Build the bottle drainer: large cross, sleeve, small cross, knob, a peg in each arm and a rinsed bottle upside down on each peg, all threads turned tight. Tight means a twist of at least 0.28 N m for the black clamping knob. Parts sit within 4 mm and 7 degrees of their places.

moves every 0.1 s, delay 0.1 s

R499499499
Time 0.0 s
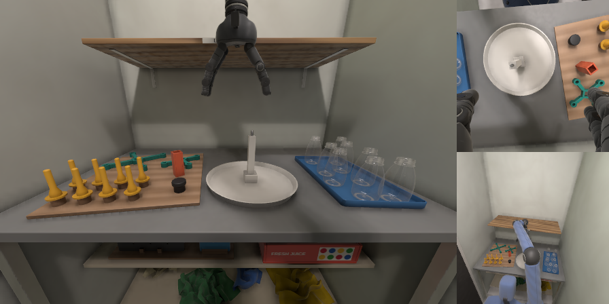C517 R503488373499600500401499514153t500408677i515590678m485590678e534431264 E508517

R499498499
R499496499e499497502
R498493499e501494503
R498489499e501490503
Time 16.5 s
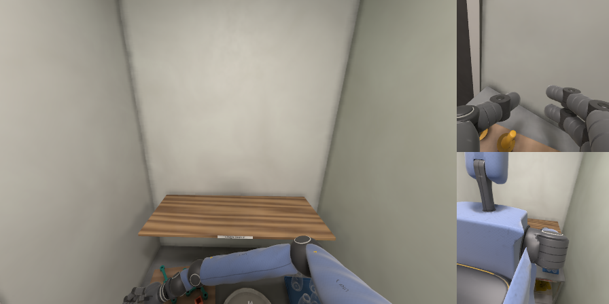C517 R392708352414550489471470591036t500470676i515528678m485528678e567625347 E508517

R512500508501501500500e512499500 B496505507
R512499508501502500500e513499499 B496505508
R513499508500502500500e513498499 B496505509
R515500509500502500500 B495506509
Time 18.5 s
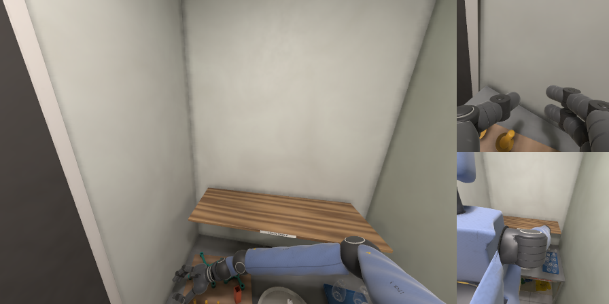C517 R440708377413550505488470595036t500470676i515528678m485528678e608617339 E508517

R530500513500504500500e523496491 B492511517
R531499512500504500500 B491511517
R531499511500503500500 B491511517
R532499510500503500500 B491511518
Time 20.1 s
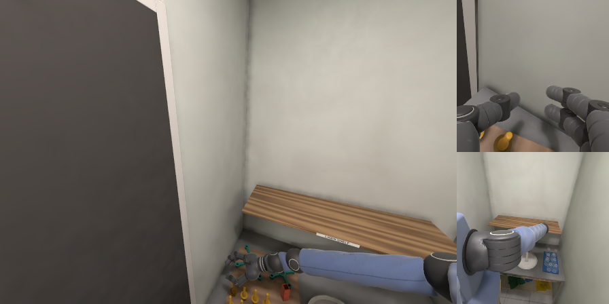C517 R502708396417550524510470595036t500470676i515528678m485528678e648608316 E508517

R540499505500504500500e520496481 B489514521
R539499505500504500500e519495481 B490514521
R540500505500505500500e519494481 B490514521
R539499503500504500500e518494481 B490513520
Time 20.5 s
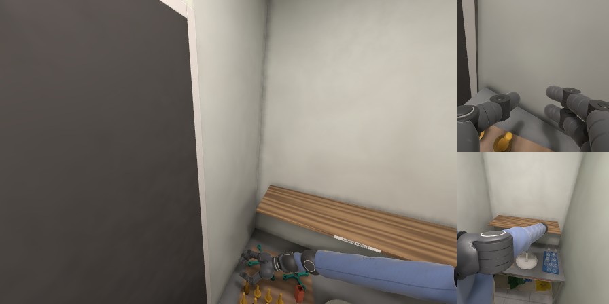C517 R520709399419550530516470594036t500470676i515528678m485528678e657606308 E508517

R541498503500504500500e518494480 B489514521
R542498502500504500500e518495479 B489514521
R541499501500504500500e516495481 B489514521
R541499501500505500500e515495481 B489514521
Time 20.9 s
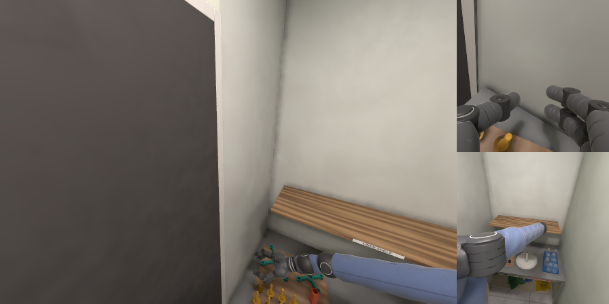C517 R539708400421550535522470593036t500470676i515528678m485528678e665602299 E508517

R541499501500505500500e515496479 B489514521
R541499500501504500500e514496480 B489513521
R540498498501504500500 B489513521
R541499497500504500500 B490514521
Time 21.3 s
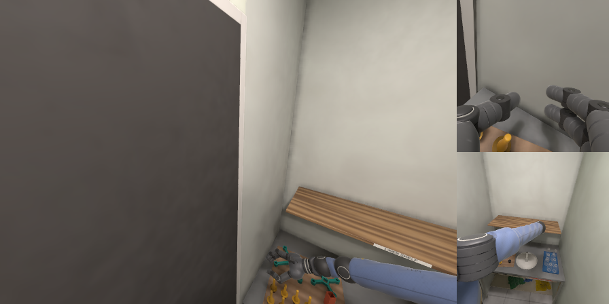C517 R558709401423550540528470591036t500470676i515528678m485528678e672600289 E508517

R541499497500504500500 B490514521
R539499497500504500500e511494482 B489513520
R540499497500504500500 B489514521
R539498496500504500500 B490514520
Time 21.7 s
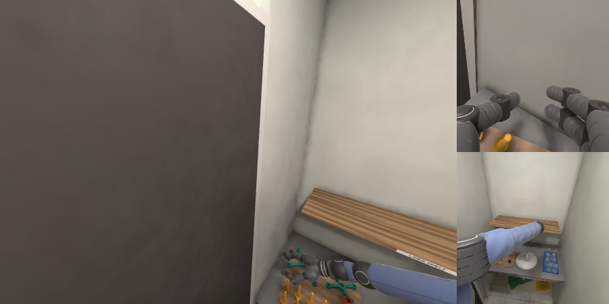C517 R577709400426550545534470589036t500470676i515528678m485528678e678597279 E508517

R539499495500504499500 B490513520
R540498494500505499500e509494483 B489513521
R539498494500505500500 B489513520
R538498493500504500500 B490513519
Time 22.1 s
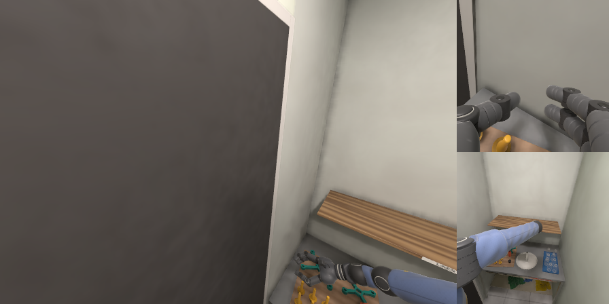C517 R595708398429550550540470587036t500470676i515528678m485528678e682594271 E508517

R539499492500504500500 B490513520
R536498492500504500500 B490513520
R537499492500504500500e506496484 B490513520
R536499491500504500500e505495487 B490513519
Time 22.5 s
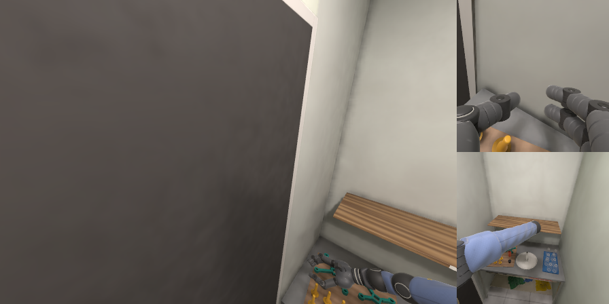C517 R612709395432550554545470584036t500470676i515528678m485528678e685593262 E508517

R536498491500504500500 B490512519
R536499489500503500500 B490512519
R535499489500503500500 B491512518
R534498490500504500500 B491512518
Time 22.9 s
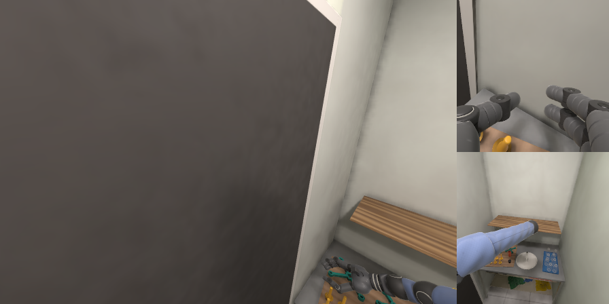C517 R629709391435550557549470582036t500470676i515528678m485528678e688590255 E508517

R533498490501504500500e503498489 B491512518
R532499489501504499500 B491512518
R530498488500504499500 B491511517
R531498488500503500500 B491511517
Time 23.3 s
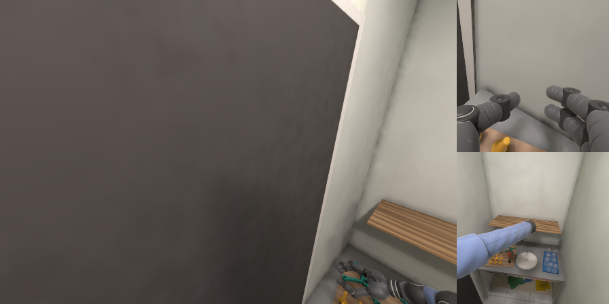C517 R644709386439550561554470579036t500470676i515528678m485528678e690589248 E508517

R531499488500503500500 B492511517
R530499488500504500500 B492511516
R528498488500503500500 B492510515
R526498488500503500500e501500494 B492510515
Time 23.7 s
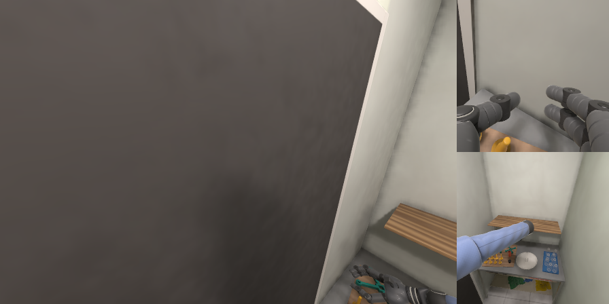C517 R658709381442550564558470576036t500470676i515528678m485528678e691588242 E508517

R526498488500503500500e501498495 B492510515
R526498488500503500500 B493509514
R525498488500503500500 B493509514
R524499488500503500500 B493509514
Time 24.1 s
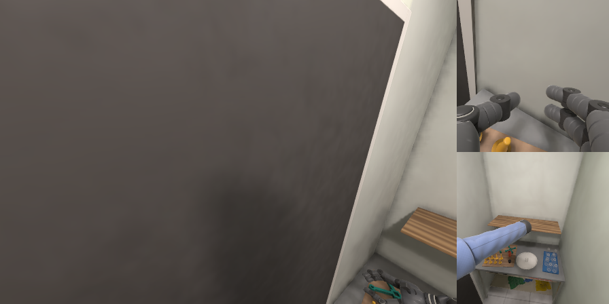C517 R672709375445550567562470573036t500470676i515528678m485528678e691586237 E508517

R523498488500503500500 B493509514
R522498488500503499500 B494509513
R521498488501503499500 B494508512
R519498489501502500500 B494508512
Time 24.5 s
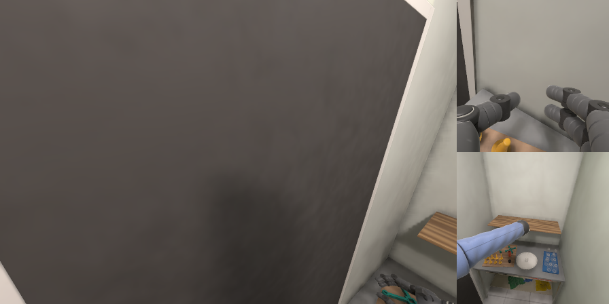C517 R683709371448550569565470570036t500470676i515528678m485528678e692585233 E508517

R520499488500502500500 B494508512
R518498489500503500500 B494507510
R517497490 B495506510
R516498490500502500500 B495506510
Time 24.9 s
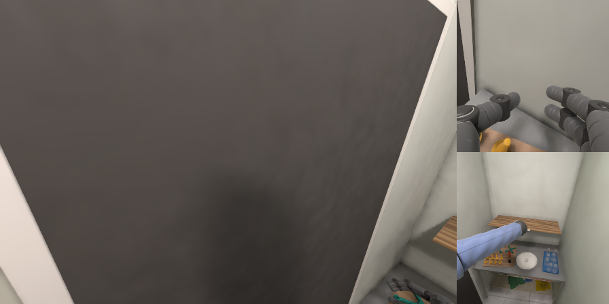C517 R690709366450550571567470568036t500470676i515528678m485528678e692585230 E508517

R515499491500502500500 B495506509
R514498490500502500500e500501503 B495506509
R513498491e499503503 B496506509
R513497492500502500500e499504500 B496506508
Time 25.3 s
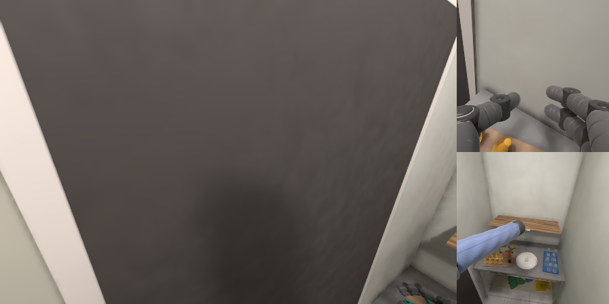C517 R697709362452550572569470566036t500470676i515528678m485528678e692584228 E508517

R512499491500502500500e499504500 B496505507
R510497492e499505501 B497504507
R509498492500501500500e499504501 B497504506
R509499493500502500500e499504502 B497504505
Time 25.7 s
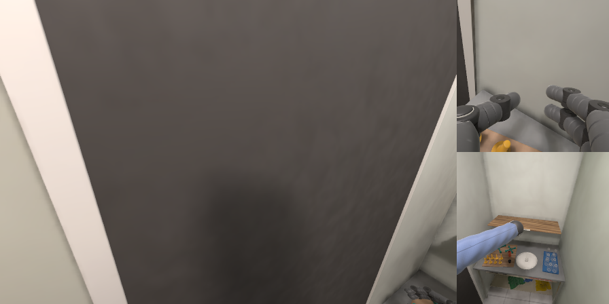C517 R703709359453550573570470565036t500470676i515528678m485528678e692584227 E508517

R508497494 B498503505
R506497495 B498503505
R504498496500501500500 B498503504
R504498496 B498502504
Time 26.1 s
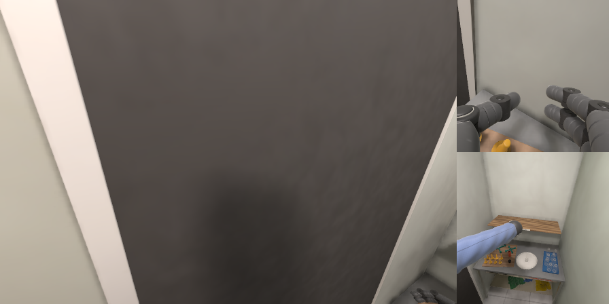C517 R707710357455550574571470564036t500470676i515528678m485528678e692584226 E508517

R505498496 B498502503
R503498497 B499502502
hold
R500497499 B499500501
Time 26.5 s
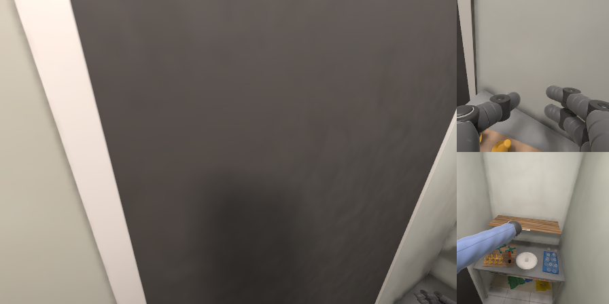C517 R709709356455550574572470563036t500470676i515528678m485528678e692584226 E508517

R500498499
hold
hold
R499498499500501499500
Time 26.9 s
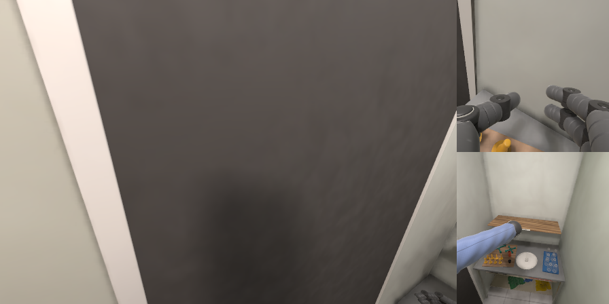C517 R709710355455550574572470563036t500470676i515528678m485528678e692584226 E508517

hold
R499497499500500500500
hold
hold
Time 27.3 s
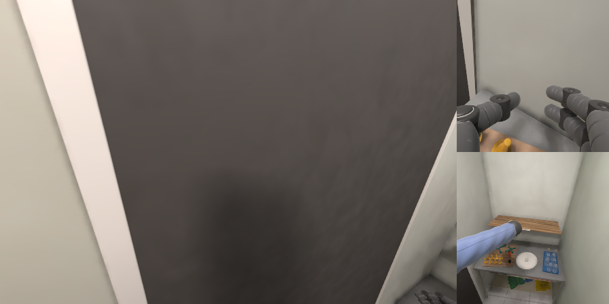C517 R709710355456550574572470563036t500470676i515528678m485528678e692584225 E508517

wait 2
Re499509502
Re498511497
hold
Re498511499
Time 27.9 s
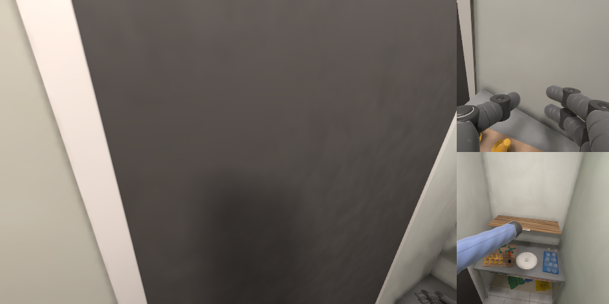C517 R709709355456550574572470563036t500470676i515528678m485528678e692585224 E508517

R498498500
Re498511498
hold
Re498512498
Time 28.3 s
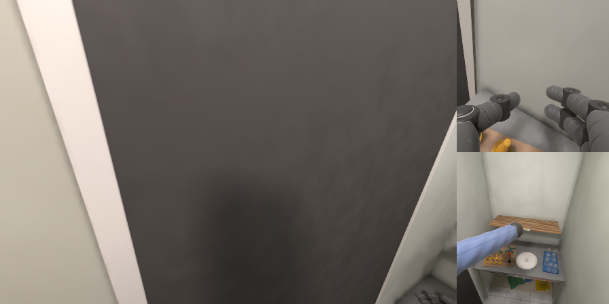C517 R709710355456550574572470563036t500470676i515528678m485528678e691587221 E508517

Re498514498
hold
Re497512497
hold
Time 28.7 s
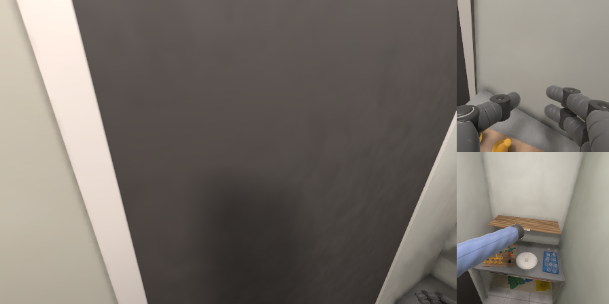C517 R709710355456550574572470563036t500470676i515528678m485528678e691589219 E508517

Re497515497
hold
Re497514498
Re496516496
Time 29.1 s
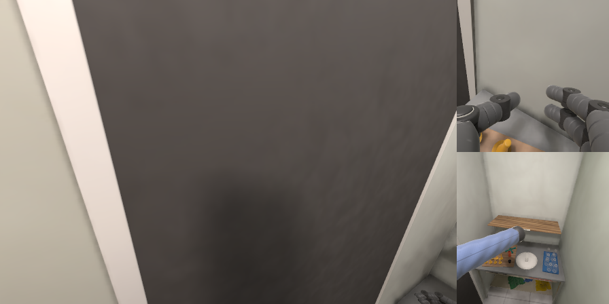C517 R709710355456550574572470563036t500470676i515528678m485528678e690592217 E508517

hold
Re496515498
R498497500e496519498
Re496518498
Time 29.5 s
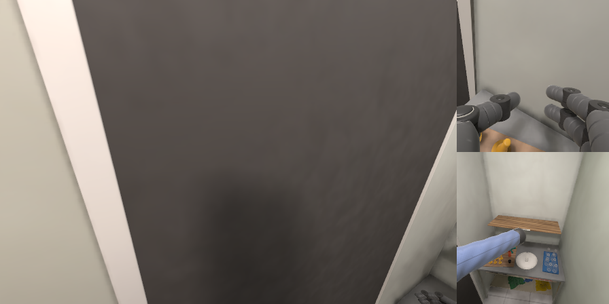C517 R709709355456550574572470563036t500470676i515528678m485528678e689596214 E508517

Re496517499
Re495518499
Re495521500
R498498499e494520499
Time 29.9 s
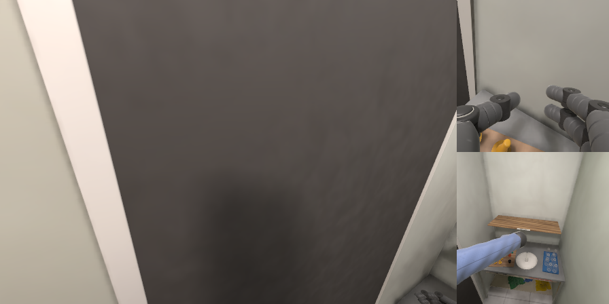C517 R709710355456550574572470563036t500470676i515528678m485528678e688601212 E508517

Re495518501
Re494520502
R499497499e493522502
Re493522503
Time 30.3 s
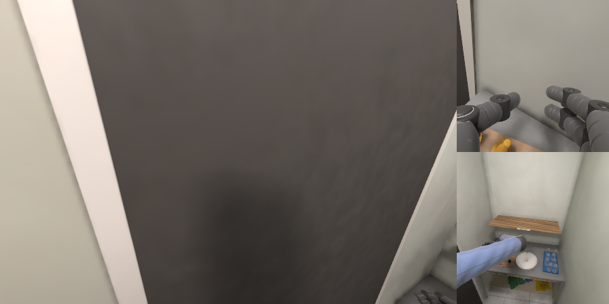C517 R709710355456550574572470563036t500470676i515528678m485528678e686607210 E508517

Re493521505
Re493521506
Re492522506
R498498500e492522508
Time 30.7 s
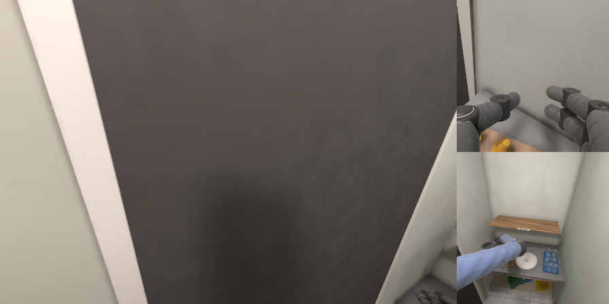C517 R709710355456550574572470563036t500470676i515528678m485528678e683615209 E508517

R498497500e493520510
R498498499500499499500e492520510
R498498499e491521511
Re491520512
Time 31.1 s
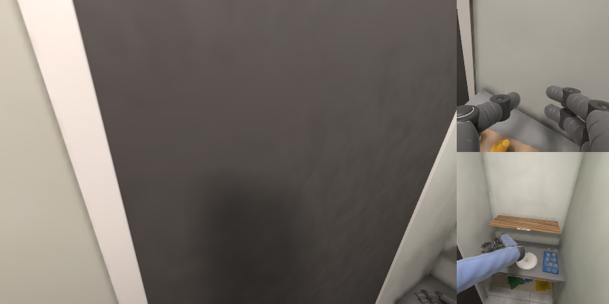C517 R709709355456550574572470563036t500470676i515528678m485528678e679624209 E508517

Re491519513
Re491518514
Re490518515
Re490517516
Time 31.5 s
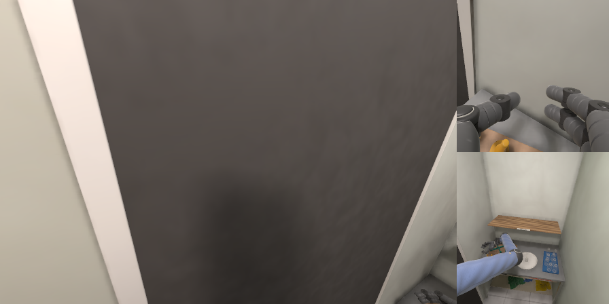C517 R709709355456550574572470563036t500470676i515528678m485528678e674635213 E508517

hold
hold
R499497499
hold
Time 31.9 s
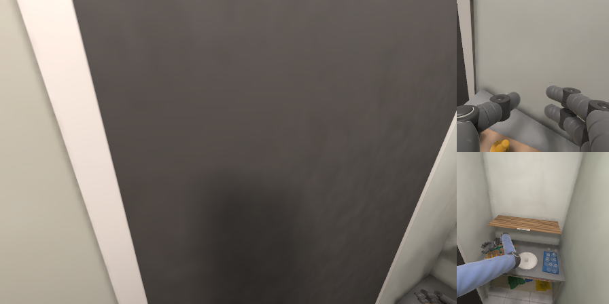C517 R709710355456550574572470563036t500470676i515528678m485528678e672638214 E508517

hold
hold
E492502
E473507
E444514
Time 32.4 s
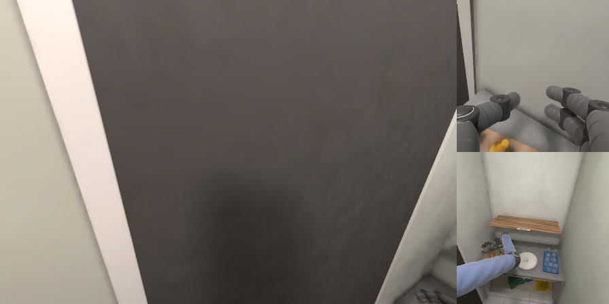C517 R707709359454550573570470564036t500470676i515528678m485528678e673637217 E507517

E413521
E385528
E363534
E348537
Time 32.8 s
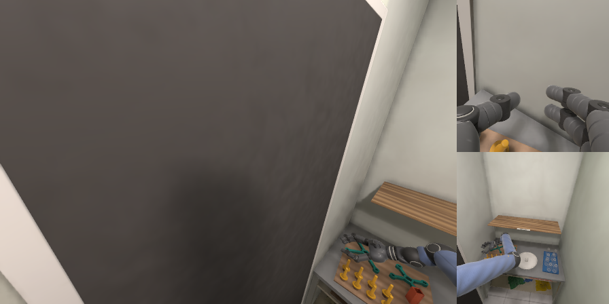C523 R642707428430550551541470586036t500470676i515528678m485528678e663635284 E485523

E342539
E347537
E360534
E382529
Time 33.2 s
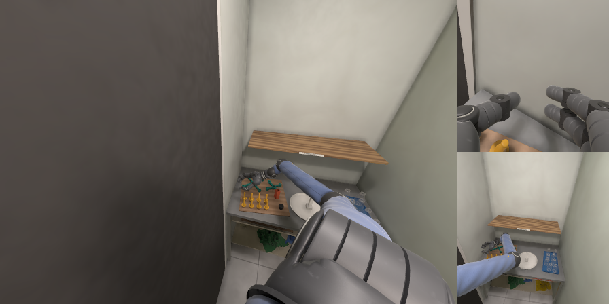C532 R502704475414550502485470594036t500470676i515528678m485528678e601631368 E451531

E411522
E444514
hold
hold
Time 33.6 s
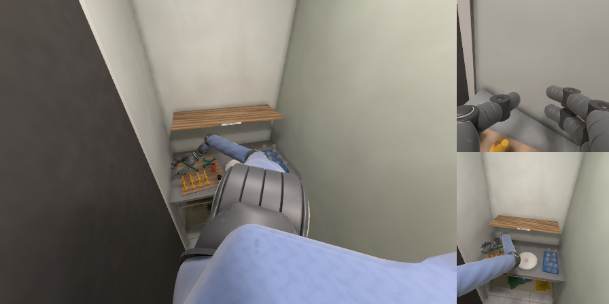C538 R395701454421550465446470579036t500470676i515528678m485528678e531629400 E425537

hold
hold
hold
hold
R502499503506501501500
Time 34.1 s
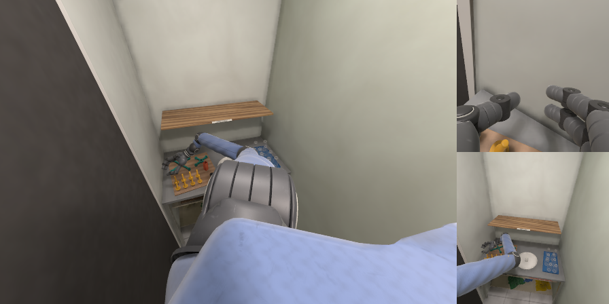C538 R386701450422550462443470577036t500470676i515528678m485528678e524629401 E423538

R503500510513503503500e512510492
R504502516521506505500e522521483
R503504521528508507500
R500505523531510506500
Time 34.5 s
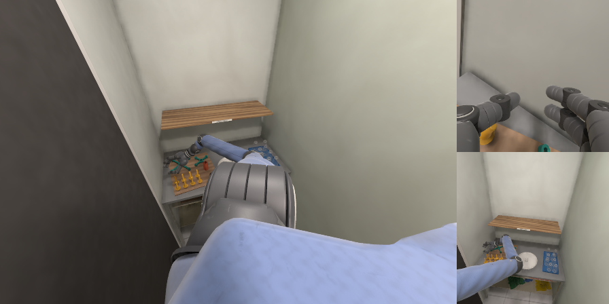C538 R387702456418554479449450570036t500470676i515528678m485528678e531633397 E423538

R496508523532513505500
R492511522531516502500
R490513520530519499500
R488515519527522495500
